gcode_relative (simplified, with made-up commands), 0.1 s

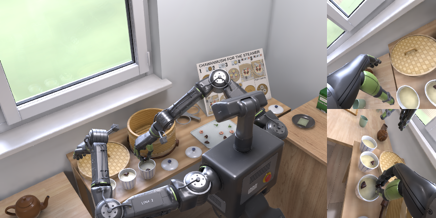R 430 173 97, -1 1 -100, 55 83 0, 8, tips 16 35 125, 24 57 126, 7 59 126, -9 41 63, -21 39 56. L 488 401 191, 0 0 -100, -99 -16 0, 96, tips 15 12 123, 21 -106 124, 4 -106 125, -13 -107 122, -28 -104 102. Base. Camera -579 819 1263, 64 -49 -60, -64 -77 -5

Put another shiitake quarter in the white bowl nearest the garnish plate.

T1 G91 G1 X-5.1 Y-1.7 Z-6.0 A0.1 B0.3 C-0.2 S0.0
